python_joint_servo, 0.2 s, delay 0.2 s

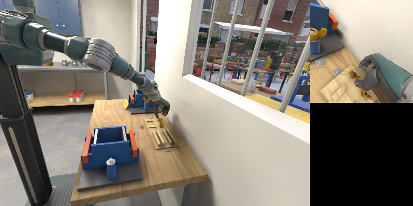R joints 79 21 -118 58 75 -23 34, 701 -74 54, 0 0 -100, 93 36 0, 38, tips 14 20 125, 23 73 125, 6 73 126, -10 40 66, -21 39 60. Torso joints 829. Base. Camera 437 -885 478, 24 89 -38, 97 -24 6
arm.servo_j([1.383, 0.371, -2.060, 1.011, 1.310, -0.406, 0.600])
arm.gripper.move(0.038)
arm.move_thumb(0.014, 0.020, 0.125)
arm.move_index(0.023, 0.073, 0.125)
arm.move_middle(0.006, 0.073, 0.126)
arm.move_ring(-0.010, 0.040, 0.066)
arm.move_little(-0.021, 0.039, 0.060)
torso.move(0.829)
base.move(0.000, 0.000, 0.000)

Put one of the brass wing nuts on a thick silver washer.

arm.servo_j([1.313, 0.334, -2.049, 0.930, 1.305, -0.369, 0.576])
arm.gripper.move(0.023)
arm.move_thumb(0.015, 0.029, 0.125)
arm.move_index(0.023, 0.067, 0.125)
arm.move_middle(0.006, 0.064, 0.126)
